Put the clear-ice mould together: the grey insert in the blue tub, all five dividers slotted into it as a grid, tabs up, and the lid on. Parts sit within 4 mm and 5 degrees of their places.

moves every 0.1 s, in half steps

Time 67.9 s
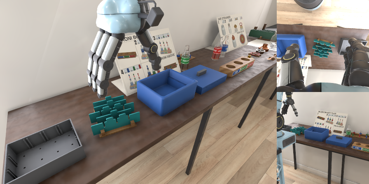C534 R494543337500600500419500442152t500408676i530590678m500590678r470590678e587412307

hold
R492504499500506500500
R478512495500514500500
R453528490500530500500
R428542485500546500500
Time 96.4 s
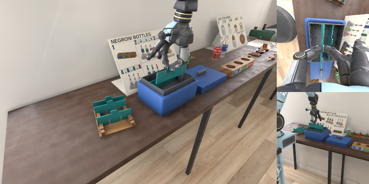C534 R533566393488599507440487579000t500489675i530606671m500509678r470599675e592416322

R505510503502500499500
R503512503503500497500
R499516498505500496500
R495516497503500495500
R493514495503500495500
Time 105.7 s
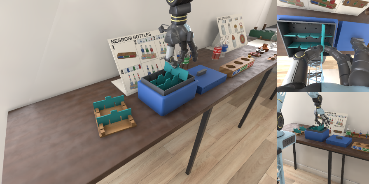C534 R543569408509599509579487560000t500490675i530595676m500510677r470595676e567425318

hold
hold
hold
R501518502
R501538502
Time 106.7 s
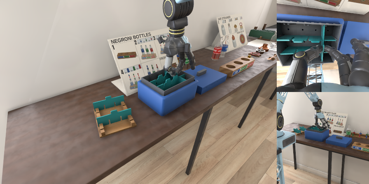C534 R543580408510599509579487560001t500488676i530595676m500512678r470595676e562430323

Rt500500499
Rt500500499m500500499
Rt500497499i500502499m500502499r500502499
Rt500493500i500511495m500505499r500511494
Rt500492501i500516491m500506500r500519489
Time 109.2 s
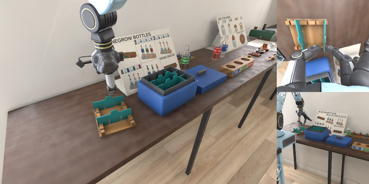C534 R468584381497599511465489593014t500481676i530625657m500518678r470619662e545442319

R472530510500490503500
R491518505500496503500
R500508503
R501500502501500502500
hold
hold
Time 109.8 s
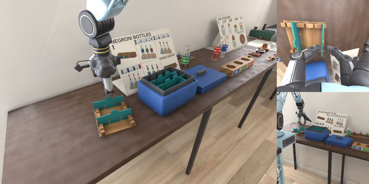C534 R466588382496599511462488592014t500481676i530625657m500518678r470619662e542446322

R500508503
R498516504
R498528504
R498532504501502502500t500501500m500498500
R500528503t500504500m500495500
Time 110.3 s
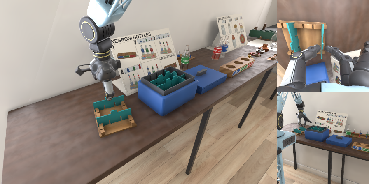C534 R465593383495599511462488592013t500481676i530625657m500517678r470619662e540449323

R500520500
Rt500504500m500495500
Rt500504500m500495500
Rt500504500m500495500
Rt500504500m500495500
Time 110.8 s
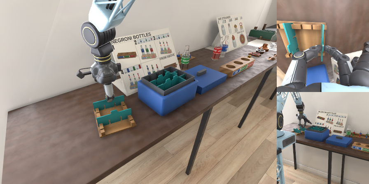C534 R465595383495599511463488592001t500486676i530625657m500511679r470619662e539450323

Rt500504498i500499501m500492496r500505495
Rt500513494i500495505m500477488r500502498
R501498502t500523488i500493506m500465478r500499501
R501484502t500525486i500493506m500463476r500495504
R500460500t500525486i500492506m500462476r500495504
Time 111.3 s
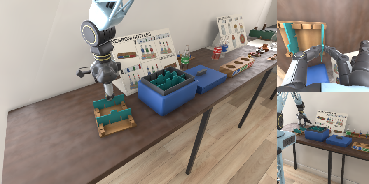C534 R465593383495599511463488592000t500488675i530618663m500509677r470615665e540449323

R502424499i500492506r500494504
R506396501500502500500t500524487i500492506r500495503
R526386507500514500500i500492505r500496502e550440479
R551394515500528500500i500493505r500494504
R579412523498542501500i500494503r500492504
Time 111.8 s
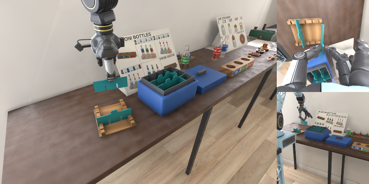C534 R472568385496599512475487596000t500488675i530606671m500509677r470606671e550436318

R597430526498552501500
R607450528498558501500i500499500r500496502
R608462530498560501500i500496502r500495503
R608472530498560501500i500494503r500494503
R610480529501558502500r500496501
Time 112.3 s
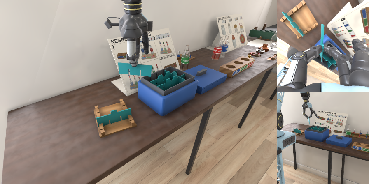C534 R499557392500599513526488596000t500488675i530599675m500509677r470596676e563424312

R610488529501558502500
R608494530501560502500i500497501r500499500
R606502531500558500500
R602510529502556499500
R589522523502548499500
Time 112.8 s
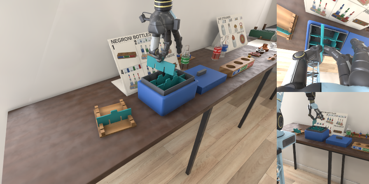C534 R526557399505599513570488571000t500488675i530595676m500509677r470595676e570419309

R569530518503538500500
R544530513500524500500
R521524506500512500500
R507514502
R502506499502500499500
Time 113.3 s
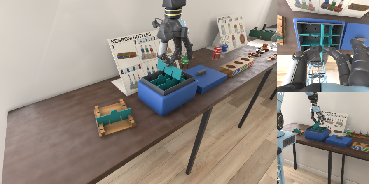C534 R534563401506599512580488559000t500488675i530595676m500509677r470595676e569421311

hold
hold
hold
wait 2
R500512500
R500522500503500500500
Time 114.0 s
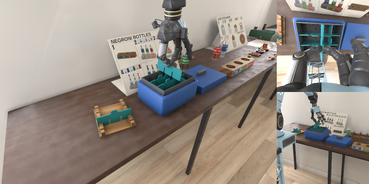C534 R534564401506599513579487559000t500488675i530595676m500509677r470595676e569421311

R502522499
R503512495
R503510497497500497500
R500512503495500497500
R495516507493500495500
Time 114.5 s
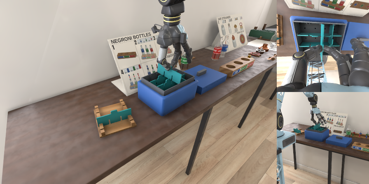C534 R534568401508599512579487560000t500488675i530595676m500509677r470595676e566423313

R495512507493500495500
hold
hold
hold
hold
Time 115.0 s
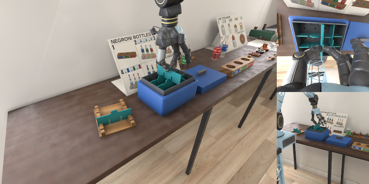C534 R534569401510599509579486560000t500488675i530595676m500509677r470595676e564425315

hold
R500520500
R500540500
R498552501
R498546501t500518491m500470483
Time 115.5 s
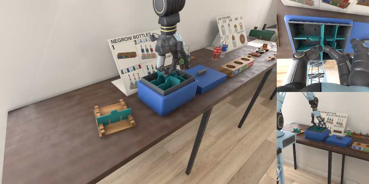C534 R533577401510599509579486560000t500488675i530595676m500509677r470595676e561428318

R500532500t500506497m500489495
R500518500t500499500m500500501
R501508502m500501500
hold
Rt500499500m500500499
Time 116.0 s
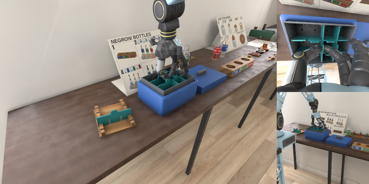C534 R533581402510599509579486560001t500487675i530595676m500511678r470595676e560430320

Rt500497500m500502499
Rt500493500i500510495m500506499r500510495
Rt500492501i500517491m500507500r500517491
Rt500496501i500517490m500505501r500517490
Ri500516489r500516489
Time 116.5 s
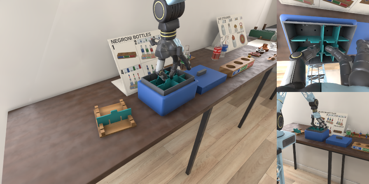C534 R533581402510599509579486560015t500479676i530612667m500518678r470611667e560430320

R502486499i500513490r500513491
R499466498i500510492r500509493
R491438492500496500500i500506495r500506495
R479418484500488500500
R453434466500470500500r500503497
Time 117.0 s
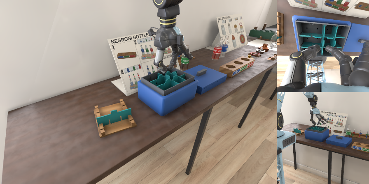C534 R531568399509599510575487564015t500480676i530624657m500518678r470621660e564425314

R428472445499452498500r500505496
R407506432499442498500
R402516428499438498500
R404520429499438498500
R406524430497438500500
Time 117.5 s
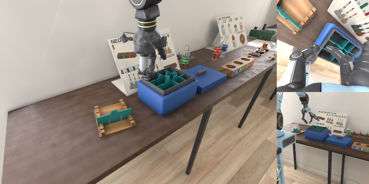C534 R507569382505599513533486593015t500480676i530624657m500518678r470623658e562423308

R404530431498438501500
R406534430498438501500
R407540429498440501500
R406544430498440501500
R419548440500446500500
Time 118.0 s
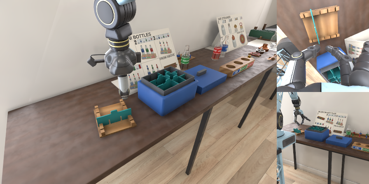C534 R483579365498599512479488597015t500480676i530624657m500518678r470623658e554429308

R434550451500456500500
R458546468498472501500
R479536484498486501500
R495520497
R500508500
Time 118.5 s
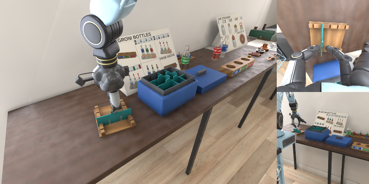C534 R475588359496599511462488592015t500480676i530624657m500518678r470623658e547435310

hold
hold
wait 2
R500516500
R501532502t500502500m500498500r500501498
R500538503t500505500m500495500
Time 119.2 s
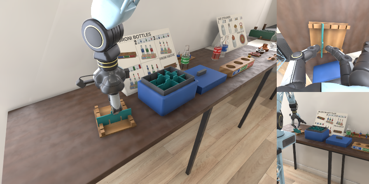C534 R475591359496599511462488592014t500480676i530624657m500518678r470623659e545437311

R498530501t500505500m500495500
R502516499t500505500m500494500
Rt500505500m500494500
Rt500505500m500494500
Rt500501500m500499500
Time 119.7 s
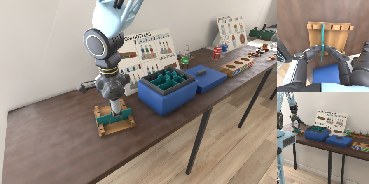C534 R475595359496599511463488592001t500486676i530624657m500511679r470619662e543439312

Rt500509495i500497502m500484492r500504497
R500500500t500519490i500493506m500470483r500500499
R500496500t500526486i500492506m500461475r500496503
R500480500i500492506m500462476r500492506
R501456502i500492506r500492506
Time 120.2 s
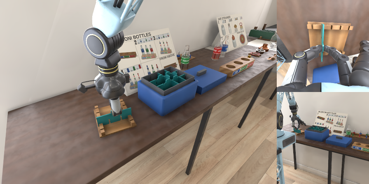C534 R475594359496599511462488592000t500488675i530616664m500509678r470616664e544438311

R508422506500506503500i500492505r500492505
R520402512498514501500i500492505r500492505
R545406530498532501500i500492505r500492505
R568424548498550501500i500492505r500492505
R580438559500562503500i500492505r500492505
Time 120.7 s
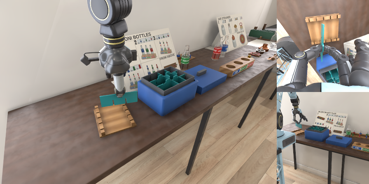C534 R483573364496599512483488598000t500488675i530604672m500509678r470604672e556427307

R583440559500564503500i500492504r500494503
R584446558500564503500
R583450559501564502500e539476494
R583456559500564500500i500498501r500497501e533482496
R581460560501562502500
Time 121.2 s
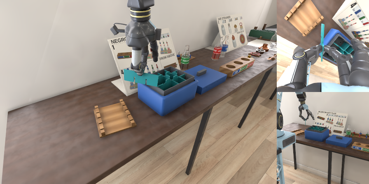C534 R504560379501599513539488591000t500489675i530596676m500509678r470597675e567419304

R580472559501562502500
R577484556501560502500
R568510548502552499500
R552532538502540499500
R529540523502524499500
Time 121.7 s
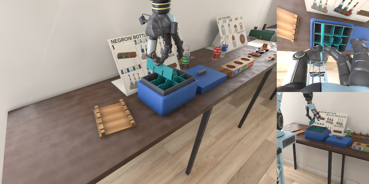C534 R522559392505599512577488563000t500489675i530595676m500509678r470595676e568419306

R513532510
R504518502
hold
hold
hold
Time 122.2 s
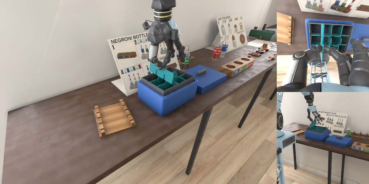C534 R524563394506599512579487559000t500489675i530595676m500509678r470595676e566421308

hold
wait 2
R500512497501502502500
R500522497
R501522494
R502512496499500498500
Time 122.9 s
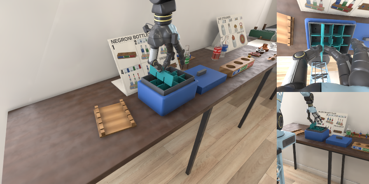C534 R524566393506599513580488559000t500489675i530595676m500509678r470595676e565422308

R503510497497500497500
R500512503496500495500
R495516507493500495500
R495512507493500495500
hold
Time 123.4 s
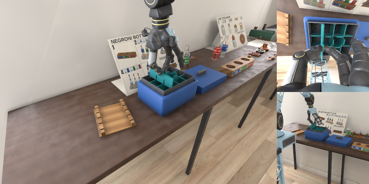C534 R524570394509599509580487559000t500489675i530595676m500509678r470595676e562425311

R500502500
hold
R500500500
R498502501
R498518501
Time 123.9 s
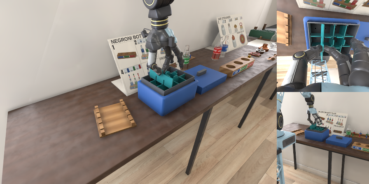C534 R524570394510599509579487559000t500489675i530595676m500509678r470595676e561426311

R500536503
R500548503
R500546500t500519491m500470483
R500532500t500506497m500489495
R500518500t500499500m500500501
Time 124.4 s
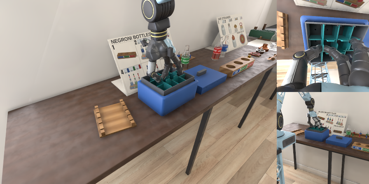C534 R524580394510599508579487559000t500488675i530595676m500509678r470595676e557430315

R500508500m500501500
hold
Rt500500499m500500499
Rt500497499m500502499
Rt500493500i500510495m500506499r500510495
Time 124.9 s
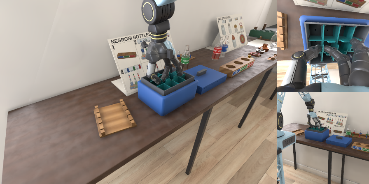C534 R524581394510599509579487559004t500485675i530595676m500512678r470595676e556430316

Rt500492501i500517491m500507500r500517491
Rt500496501i500520488m500505500r500517490
R500488500i500516489r500516489
R501468502t500499500i500512491m500501500r500513490
R513442510498508501500t500496500i500509493m500504500r500510492
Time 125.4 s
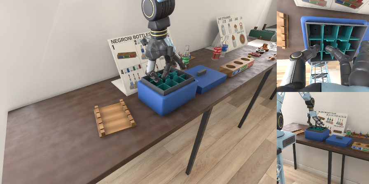C534 R524577394510599509580487559016t500479676i530621660m500518678r470620661e558429314

R533424524498522501500t500493500m500507500
R559432542498538501500i500502498
R576460554498552501500i500502498r500502499
R586488563497558500500
R589504567498560501500i500503497
